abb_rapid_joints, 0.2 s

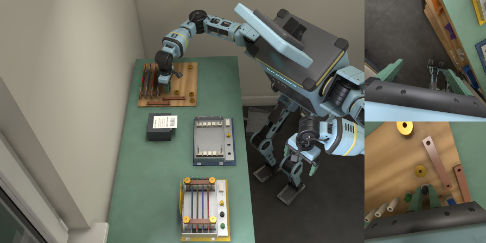R joints 104 82 -79 102 86 -85 -103, 446 -502 33, 0 0 -100, 84 54 0, 17. L joints 142 65 -92 117 106 -101 54, 429 317 202, -1 0 -100, 0 -100 0, 110. Torso joints 354. Base. Camera 1243 714 1445, -38 -53 -76, -76 64 -7
T_ROB_R: MoveAbsJ [104.1,81.9,-78.9,101.8,86.5,-85.0,-102.7], vmax, fine, tool0;
T_ROB_R: g_MoveTo 16.5;
T_ROB_L: MoveAbsJ [141.9,65.3,-92.3,117.4,106.3,-100.8,53.6], vmax, fine, tool0;
T_ROB_L: g_MoveTo 110.0;
Set_torso [354.0];
Set_base [0.0,0.0,0.0];

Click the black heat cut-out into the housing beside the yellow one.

T_ROB_R: MoveAbsJ [105.5,82.2,-77.3,102.2,87.3,-87.9,-102.6], vmax, fine, tool0;
T_ROB_R: g_MoveTo 0.0;
Set_base [0.0,0.1,0.0];
